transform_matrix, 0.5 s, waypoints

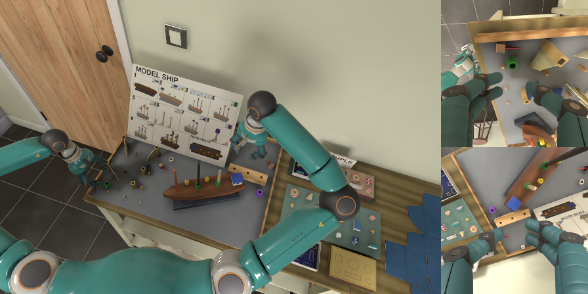R 443 -293 1110, 6 0 -100, 60 80 4, 29, tips 0 -24 145, 12 23 147, -12 23 147. L 455 218 901, -1 -30 -95, 91 -41 12, 32, tips 0 24 145, 12 -24 146, -12 -24 146. Base. Camera -24 -143 1839, 55 -8 -83, -2 -100 8
right matrix: -0.800 0.597 0.061 0.443 0.598 0.801 0.004 -0.293 -0.046 0.040 -0.998 1.110; gripper: 0.029; thumb: 0.000 -0.024 0.145; index: 0.012 0.023 0.147; middle: -0.012 0.023 0.147
left matrix: 0.424 0.905 -0.010 0.455 0.863 -0.407 -0.300 0.218 -0.275 0.119 -0.954 0.901; gripper: 0.032; thumb: 0.000 0.024 0.145; index: 0.012 -0.024 0.146; middle: -0.012 -0.024 0.146
base: 0.000 0.000 0.000

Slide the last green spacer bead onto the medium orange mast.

right matrix: -0.599 0.801 0.019 0.460 0.801 0.599 0.004 -0.463 -0.008 0.018 -1.000 1.080; index: 0.012 0.024 0.147; middle: -0.012 0.022 0.147
left matrix: 0.035 0.999 -0.008 0.456 0.895 -0.034 -0.445 0.217 -0.445 0.008 -0.895 0.866; gripper: 0.035; thumb: 0.000 0.027 0.145; index: 0.012 -0.026 0.147; middle: -0.012 -0.025 0.147
